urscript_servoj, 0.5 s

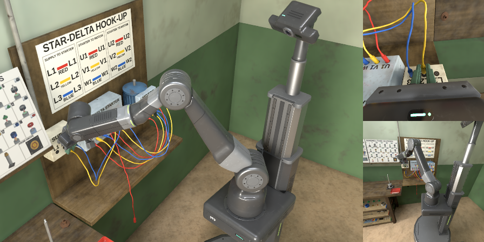R joints 47 45 62 -18 51 42, 443 -586 1018, 7 -44 -90, 99 16 0, 11. Torso joints 437. Base. Camera 939 465 1903, -60 -56 -57, -68 73 0
servoj([0.8238, 0.7900, 1.0856, -0.3220, 0.8967, 0.7400])
rq_move(228)
set_torso([0.437])
set_base([0.000, 0.000, 0.0000])

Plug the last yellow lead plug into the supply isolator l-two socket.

servoj([0.8416, 0.8297, 1.0110, -0.3065, 0.9223, 0.7068])
rq_move(254)
set_base([0.000, 0.000, 0.0005])
